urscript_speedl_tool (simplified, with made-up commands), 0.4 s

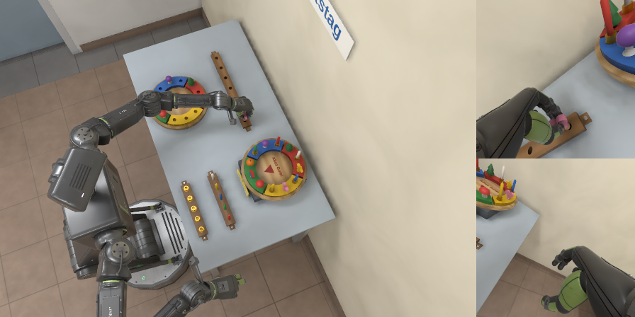R -25 1478 74, 5 100 1, 97 -5 23, 60, tips 15 9 125, 24 84 126, 6 84 125, -10 40 66, -21 39 60. L 46 1644 844, 5 100 2, -93 5 -37, 7, tips 15 -34 124, 23 -56 125, 6 -57 125, -10 -40 62, -21 -39 56. Base. Camera 1712, 1 93 36, 100 -1 0

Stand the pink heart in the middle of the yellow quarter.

right: speedl(in_tool([0.000, 0.000, 0.000, 0.00, 0.00, 0.00]), a=5)
right: rq_move(94)
right: set_thumb([0.000, 0.000, 0.000])
right: set_index([0.000, 0.000, 0.000])
right: set_middle([0.000, 0.000, 0.000])
right: set_ring([0.000, 0.000, 0.000])
right: set_little([0.000, 0.000, 0.000])
left: speedl(in_tool([-0.030, 0.064, -0.124, 0.00, -0.01, -0.02]), a=5)
left: rq_move(255)
left: set_thumb([0.002, -0.003, -0.002])
left: set_index([0.000, 0.000, 0.000])
left: set_middle([0.000, 0.000, 0.000])
left: set_ring([0.000, -0.002, -0.010])
left: set_little([-0.002, -0.003, -0.007])
set_base([0.000, 0.000, 0.000])
